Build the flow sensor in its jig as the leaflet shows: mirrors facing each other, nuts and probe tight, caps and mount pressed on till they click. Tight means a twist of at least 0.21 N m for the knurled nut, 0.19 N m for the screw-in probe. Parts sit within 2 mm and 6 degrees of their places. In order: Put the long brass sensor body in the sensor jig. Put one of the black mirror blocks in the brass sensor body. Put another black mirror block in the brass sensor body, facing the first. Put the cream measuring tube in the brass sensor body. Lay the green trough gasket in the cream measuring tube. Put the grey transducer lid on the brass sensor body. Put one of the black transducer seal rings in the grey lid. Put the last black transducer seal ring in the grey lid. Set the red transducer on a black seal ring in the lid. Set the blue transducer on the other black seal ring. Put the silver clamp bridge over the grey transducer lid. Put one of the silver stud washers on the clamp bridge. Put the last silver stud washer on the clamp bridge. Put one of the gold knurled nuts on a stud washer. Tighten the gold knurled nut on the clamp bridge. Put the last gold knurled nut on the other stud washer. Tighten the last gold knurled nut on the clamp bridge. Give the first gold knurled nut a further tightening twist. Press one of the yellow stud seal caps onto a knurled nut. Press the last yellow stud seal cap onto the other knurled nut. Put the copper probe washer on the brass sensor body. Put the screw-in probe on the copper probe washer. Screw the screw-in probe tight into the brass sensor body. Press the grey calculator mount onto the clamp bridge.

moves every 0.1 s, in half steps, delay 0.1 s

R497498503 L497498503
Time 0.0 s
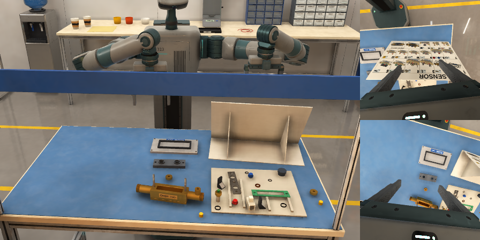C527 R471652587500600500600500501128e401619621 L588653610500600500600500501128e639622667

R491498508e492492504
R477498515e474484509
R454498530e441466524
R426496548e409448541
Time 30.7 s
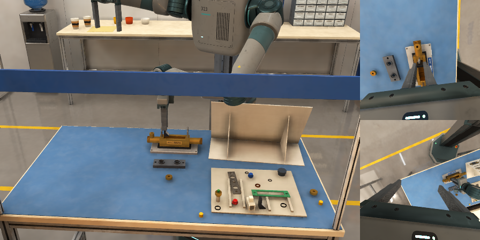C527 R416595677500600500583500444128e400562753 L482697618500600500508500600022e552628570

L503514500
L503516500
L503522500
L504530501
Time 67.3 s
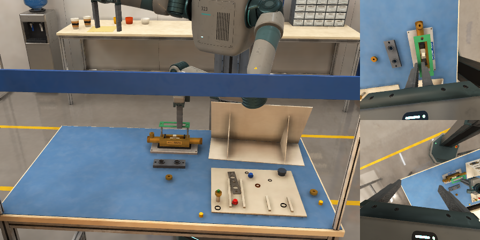C527 R416595677500600500583500444128e400562753 L499692612500600502508498600010e569628562

L503524500
L504536501
L504546501
L504550501
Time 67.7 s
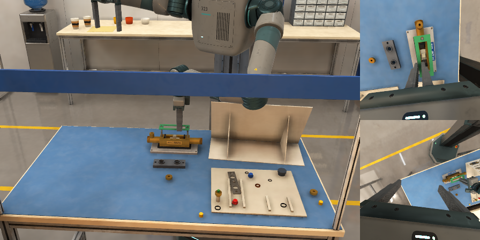C527 R416595677500600500583500444128e400562753 L499697612500600502508498600010e570631563

L503548500
L503544500
L502534501
L502524501
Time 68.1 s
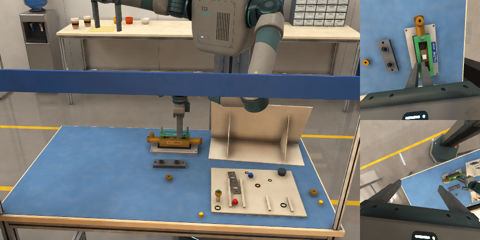C527 R416595677500600500583500444128e400562753 L500706612500600502508498600010e571634565

L502512501
hold
hold
L503500500500500500507
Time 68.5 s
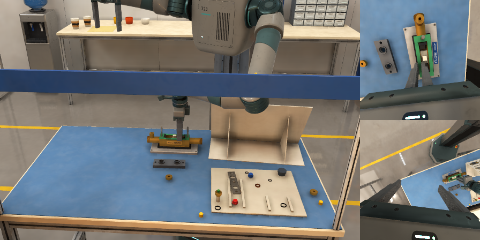C527 R416595677500600500583500444128e400562753 L499708612500600502508498600010e571635565

hold
hold
hold
L503496503
L503484503
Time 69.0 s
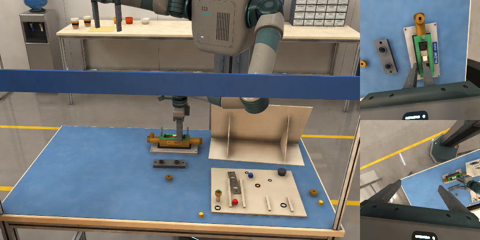C527 R416595677500600500583500444128e400562753 L499708612500600502508498600017e571635565

L501470498
L496458483
L490458465500500500540
L480478434500498500540
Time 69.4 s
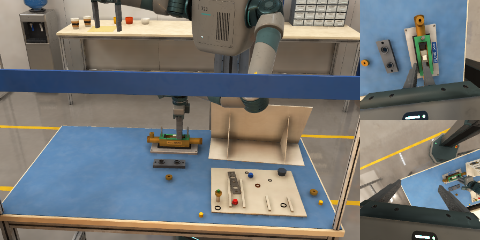C527 R416595677500600500583500444128e400562753 L499703611500600502508498600017e571632563

L471504410498498499540
L465530392498496499540
L462542390497496500540
L467544399497496500540
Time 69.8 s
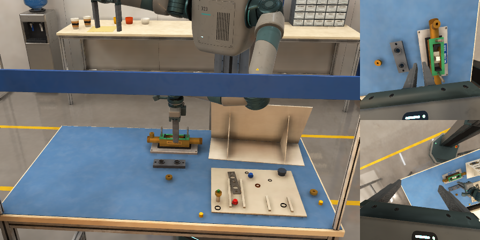C527 R416595677500600500583500444128e400562753 L494705596501600502506498600032e571628561

L473540417497498503514
L482532441
L488526461
L495518478497500500500
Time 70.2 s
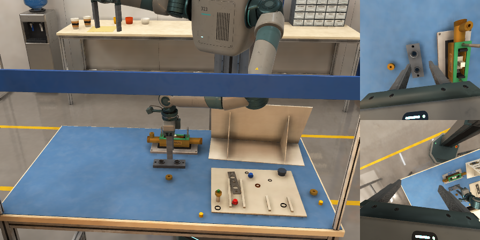C527 R416595677500600500583500444128e400562753 L489711582500600501505499600061e570628561

L498512490
hold
hold
hold
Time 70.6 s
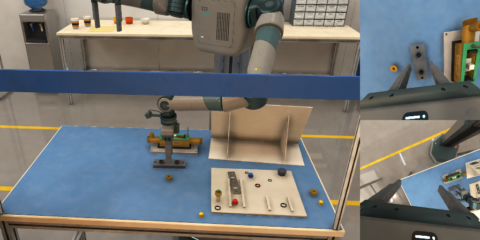C527 R416595677500600500583500444128e400562753 L488714580500600500505500600061e569629562

hold
hold
L503508500
L503516500
L504528501
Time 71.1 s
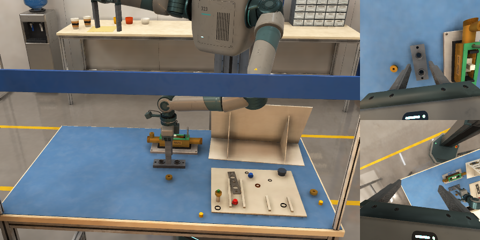C527 R416595677500600500583500444128e400562753 L488715580500600500505500600061e569629562

L503534500
L503532500
L502522501
hold
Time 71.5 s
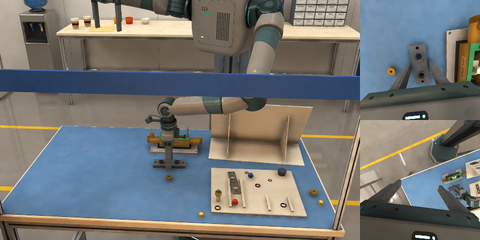C527 R416595677500600500583500444128e400562753 L488720580500600500505500600061e569632564

L503504503
hold
L503500500502500501481
L503498500
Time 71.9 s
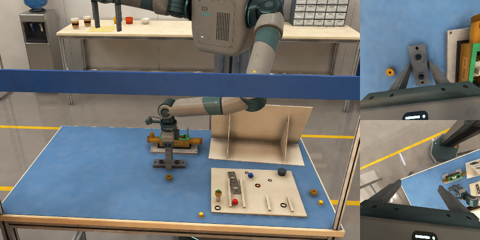C527 R416595677500600500583500444128e400562753 L488721580500600500505500600050e569632564

hold
hold
L503498500499500502492
hold
hold
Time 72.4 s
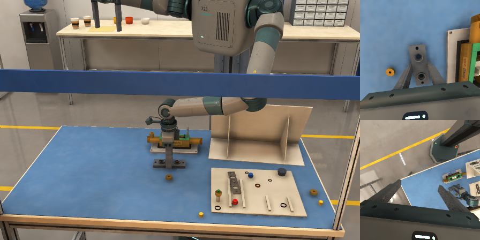C527 R416595677500600500583500444128e400562753 L488721580500600500505500600049e569632564

hold
L502484501
L503468503
L503438513
L507416526
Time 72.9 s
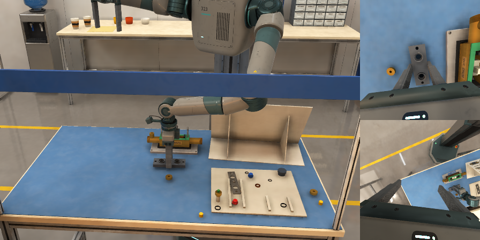C527 R416595677500600500583500444128e400562753 L488718580499600500505500600049e570630563

L510402550
L513400571501502498500
L518406591
L518414601
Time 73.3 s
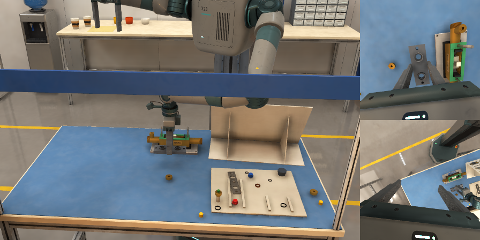C527 R416595677500600500583500444128e400562753 L489702589499600500505500600049e569626560

L521424606501502498500
L518434606
L517450598
L515470585501502498500
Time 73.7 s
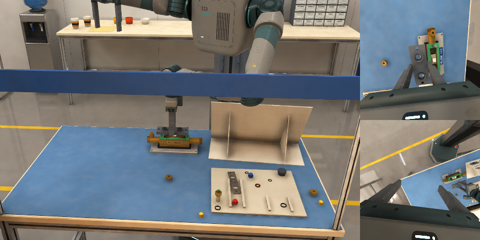C527 R416595677500600500583500444128e400562753 L492690606499600500506500600049e564625562

L513494563
L511510540
L506516521
L505514509
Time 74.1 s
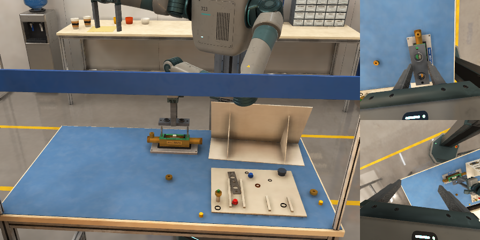C527 R416595677500600500583500444128e400562753 L493689617500600500507500600049e561627565

hold
hold
hold
hold
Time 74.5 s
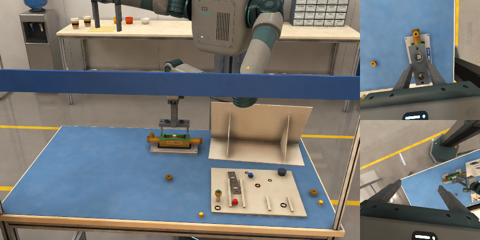C527 R416595677500600500583500444128e400562753 L494690617500600501507499600049e561628565

hold
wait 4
L502506501499502502500
L502514501
L502520501
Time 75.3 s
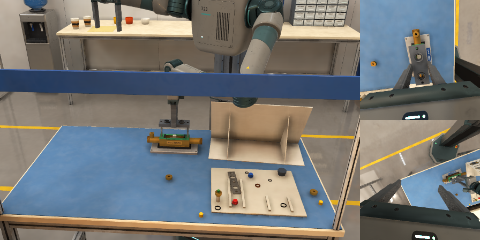C527 R416595677500600500583500444128e400562753 L493692617500600500508500600049e561628565

L503522500
L503534500
L504548501
L504556501
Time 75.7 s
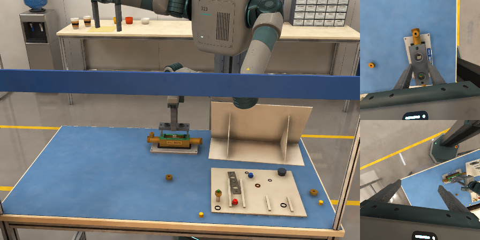C527 R416595677500600500583500444128e400562753 L493697617500600500508500600049e562631566

L503554500
L502542501
L502530501
L502514501
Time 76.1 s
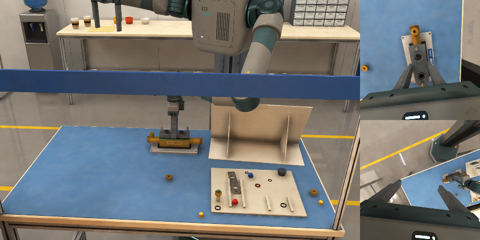C527 R416595677500600500583500444128e400562753 L493706617500600500508500600049e563635568

hold
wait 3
L504498501
hold
hold
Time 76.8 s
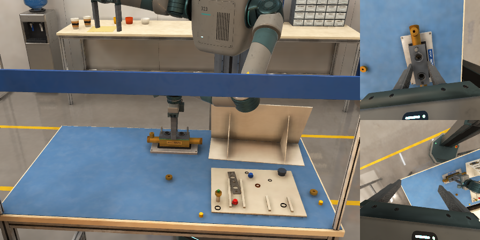C527 R416595677500600500583500444128e400562753 L493706617500600500508500600049e563635569

hold
L503500503500500500515
L503500503500500500507
hold
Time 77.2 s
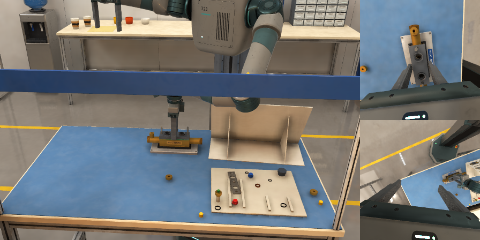C527 R416595677500600500583500444128e400562753 L494707617500600500508500600062e563635569

L503498500
L503496500
L503484500
L503468500
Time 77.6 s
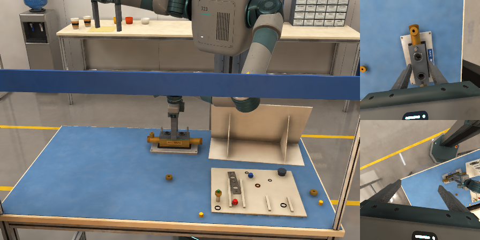C527 R416595677500600500583500444128e400562753 L494706617500600500508500600056e563635569

L505452491500502500500
L511446478500504500500
L522454445498512499500
L534468416500520500474
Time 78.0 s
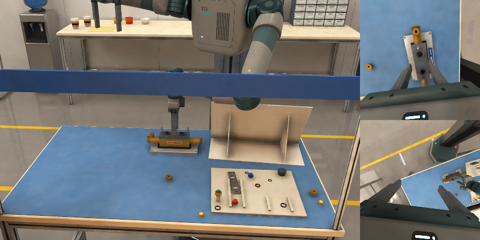C527 R416595678500600500583500444128e400562753 L495698614500600500511500599056e565630565

L543484390500526500500
L547498378500528500500
L550506372500528500500
L549508369500528500500
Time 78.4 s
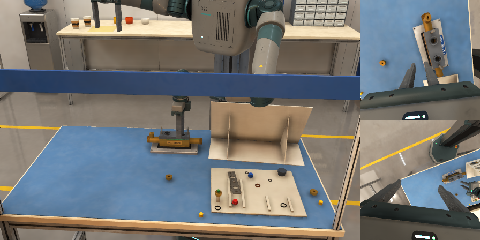C527 R416595677500600500583500444128e400562753 L502697594500600500526500596030e578622556

L549508369500528500500e578452463
L549508369500530500500
L549508369499530502500
L551510371499530502500
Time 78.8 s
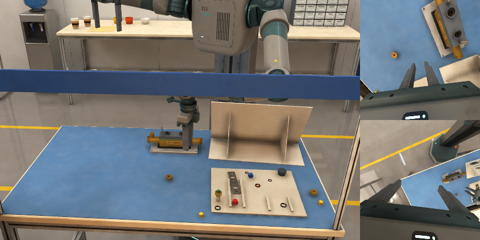C527 R416595677500600500583500444128e400562753 L510699571500600500543500590030e591615550

L551508371497528500500
L551508371498528499500
L549508369500530500500
L549508369500530500500
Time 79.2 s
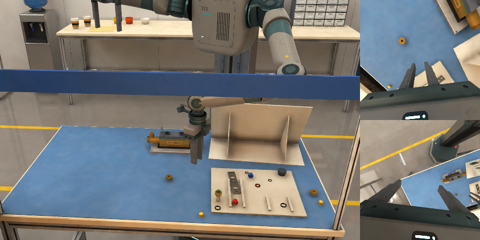C527 R416595677500600500583500444128e401562753 L518701549500600500558500582030e600610548

L549508369499530502500
L551510371497528500500
L550510372497528500500
L547508378499528502500
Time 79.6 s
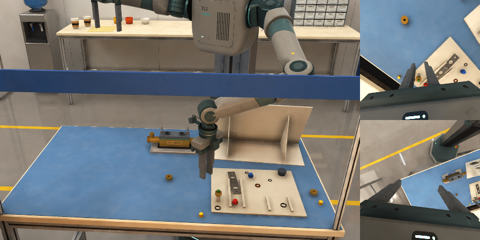C527 R416595677500600500583500444128e401562753 L526703527500600500571500571030e605607547

L541506391499524502500
L536504410497520500500
L527502434497516500500
L519500453497512500500
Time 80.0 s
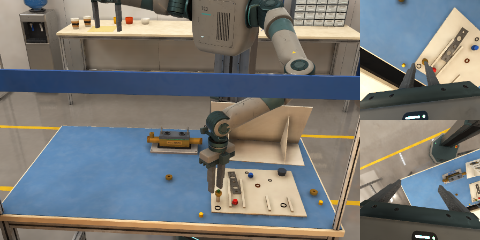C527 R416595677500600500583500444128e401562753 L533704510500600500579500561030e604606547

L513500472
L507500485
L505500494500502500500
hold
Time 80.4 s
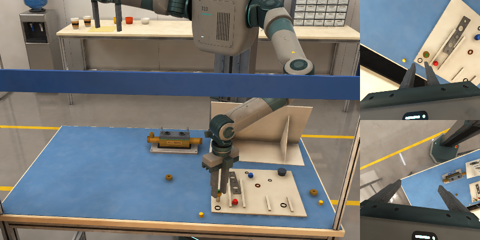C527 R416595677500600500583500444128e401562753 L534704506499600500581501558030e604606547

hold
L502498501
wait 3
L502510501
L502524504
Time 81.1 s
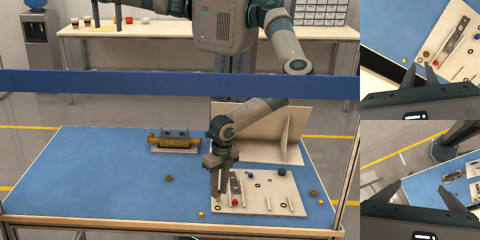C527 R416595677500600500583500444128e401562753 L534704506500600500581501558030e603606547

L502544504
L500558503
L502564501
L504558501498500499500
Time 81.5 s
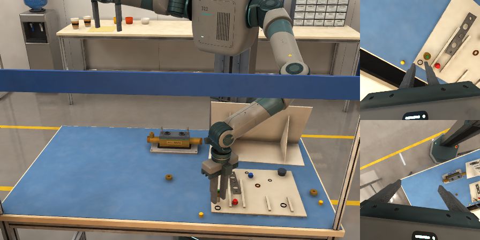C527 R416595677500600500583500444128e401562753 L534713506500600500581500558030e600611548

L502544501
L503528503
L502514501
L502506501500500500500
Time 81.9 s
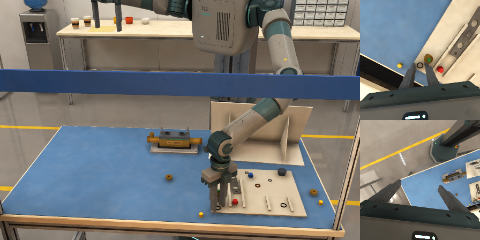C527 R416595677500600500583500444128e401562753 L534720506500600500581500558030e598615550

hold
hold
hold
L503500503500500500489
hold
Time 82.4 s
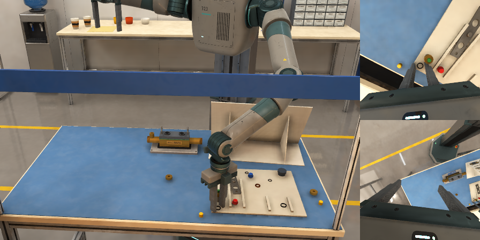C527 R416595677500600500583500444128e401562753 L534720506500600500581500558030e597615550

hold
L503502500
hold
hold
L502484501
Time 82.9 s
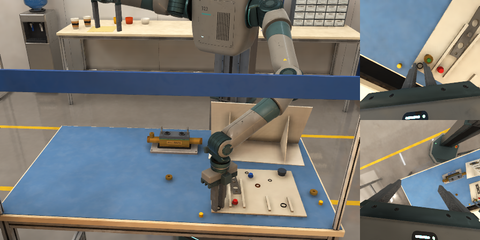C527 R416595677500600500583500444128e401562753 L534720506500600500581500558021e597615550

L502466501
L501434506
L498406514
L495386527500498500500
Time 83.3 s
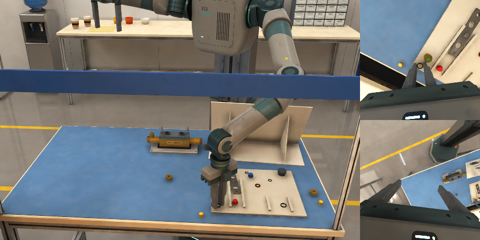C527 R416595677500600500583500444128e401562753 L534713507500600500581500558021e601610548

L491378542
L487382559502496501500
L482388574e527444486
L478400589503496500500
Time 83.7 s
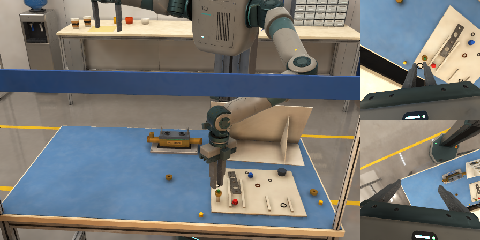C527 R416595677500600500583500444128e401562753 L531693514500600499581501559021e608600545

L475410599501496498500
L473420608501494498500
L472428615
L471434619503494500500
